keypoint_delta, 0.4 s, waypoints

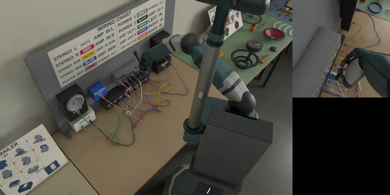R -80 1131 1101, -70 71 -12, 58 65 48, 0, tips 17 36 106, 19 57 108, 6 45 63. Base. Camera 1326, 0 77 64, 100 0 0

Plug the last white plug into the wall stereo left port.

R494500507500499499500499499t501511494i502489493m500500500 B500500500
